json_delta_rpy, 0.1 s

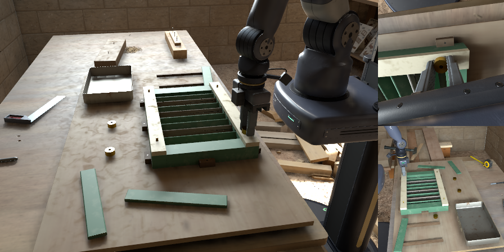R 303 105 93, 0 0 -100, -20 98 0, 23. Base. Camera 564 835 520, -13 -87 -48, -99 15 0

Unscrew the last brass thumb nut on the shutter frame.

{"arm": {"position": {"x": 0.0, "y": -0.3, "z": 0.1}, "grip": 0.30}}
